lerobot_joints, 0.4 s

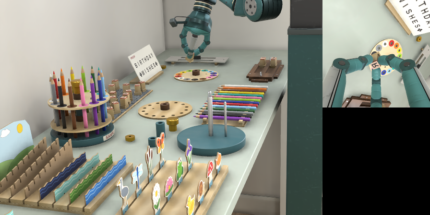R joints 42 -22 131 28 -113 45, 273 -108 117, 33 -28 -90, 6 -95 32, 15, tips 0 -16 152, 11 6 151, -15 9 152. Torso joints 812. Base. Camera -179 1640 515, 30 -90 -31, -95 -29 -6
{"j1.pos": 42.5, "j2.pos": -22.1, "j3.pos": 130.8, "j4.pos": 28.1, "j5.pos": -112.8, "j6.pos": 44.6, "grip.pos": 10, "thumb_x.pos": 0.0, "thumb_y.pos": -16.4, "thumb_z.pos": 151.7, "index_x.pos": 11.0, "index_y.pos": 6.4, "index_z.pos": 151.3, "middle_x.pos": -15.3, "middle_y.pos": 8.8, "middle_z.pos": 151.6, "t1.pos": 811.8, "forward.pos": 0.0, "left.pos": 0.0, "turn_left.pos": 0.0}

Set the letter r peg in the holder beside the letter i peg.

{"j1.pos": 52.8, "j2.pos": -22.3, "j3.pos": 130.9, "j4.pos": 21.2, "j5.pos": -109.4, "j6.pos": 72.9, "grip.pos": 0, "thumb_x.pos": 0.0, "thumb_y.pos": -7.4, "thumb_z.pos": 147.7, "index_x.pos": 5.0, "index_y.pos": 4.4, "index_z.pos": 148.3, "middle_x.pos": -3.3, "middle_y.pos": 3.8, "middle_z.pos": 145.6, "t1.pos": 811.8, "forward.pos": 0.0, "left.pos": 0.0, "turn_left.pos": 0.0}
